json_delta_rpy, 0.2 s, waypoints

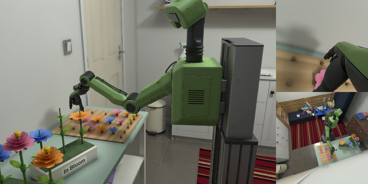R 689 -348 111, -1 3 -100, 84 -55 -3, 72, tips 15 -12 123, 15 106 124, 6 43 74, -10 40 66. Base. Camera 150 945 643, 13 -94 -30, -99 -13 -1

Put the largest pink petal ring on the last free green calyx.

{"arm": {"position": {"x": -10.6, "y": -35.7, "z": -16.4}, "rotation": {"roll": -1.2, "pitch": -0.4, "yaw": -4.6}, "grip": 0.74, "thumb": {"thumb_x": 0.1, "thumb_y": 0.0, "thumb_z": 0.0}, "index": {"index_x": 0.0, "index_y": 0.0, "index_z": 0.2}, "middle": {"middle_x": 0.0, "middle_y": 0.1, "middle_z": -0.6}, "ring": {"ring_x": 0.0, "ring_y": 0.0, "ring_z": -0.4}}, "base": {"forward": 0.1, "left": 0.0, "turn_left": 0.0}}
